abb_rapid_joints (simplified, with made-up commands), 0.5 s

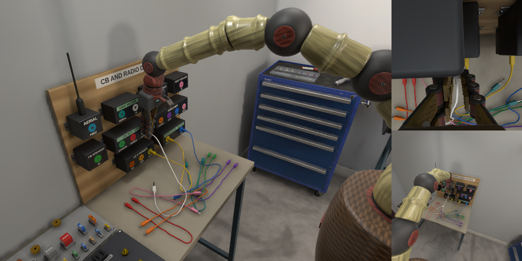R joints -14 49 12 54 -2 54 9, 845 196 227, 21 2 -98, 10 -99 0, 12. Torso joints 325. Camera 159 736 743, 55 -66 -52, -77 -64 1
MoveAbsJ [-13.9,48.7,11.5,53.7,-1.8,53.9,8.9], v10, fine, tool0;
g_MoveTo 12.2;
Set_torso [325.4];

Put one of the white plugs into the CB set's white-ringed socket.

MoveAbsJ [-13.7,52.9,9.6,48.6,-2.1,54.6,8.6], v50, fine, tool0;
g_MoveTo 0.3;
